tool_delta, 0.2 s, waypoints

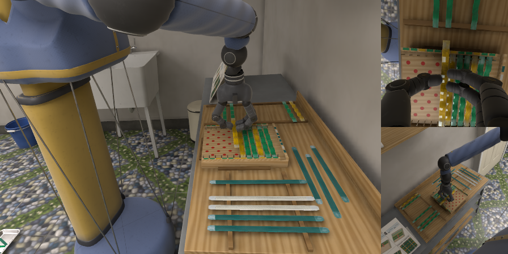R 118 432 801, 1 99 11, 100 0 -9, 7, tips 0 -16 159, 15 14 160, -15 14 160. Base. Camera 499, -4 46 89, 100 9 0

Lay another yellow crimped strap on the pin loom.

R487499500502500501493t500506496i500497498m500497498 B500500500
